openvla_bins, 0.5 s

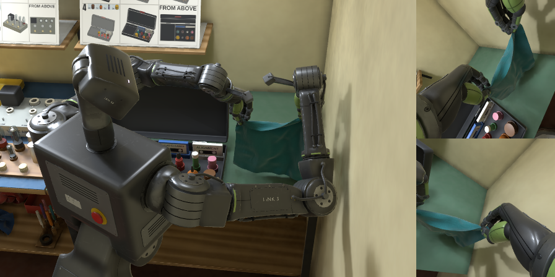R 272 -66 1467, 4 77 64, 29 -62 73, 0, tips 16 46 121, 20 57 125, 4 54 124, -13 52 122, -28 54 109. L 98 -52 1504, 4 78 63, -64 50 -58, 0, tips 17 -44 122, 22 -58 125, 4 -53 124, -12 -53 122, -28 -54 109. Base. Camera 1953, -4 -77 -63

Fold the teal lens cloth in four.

128 138 114 126 127 127 0 128 128 128 128 128 128 128 128 128 128 128 128 128 128 128 129 152 108 128 124 125 0 128 128 128 128 128 128 128 128 128 128 128 128 128 128 128 128 128 128
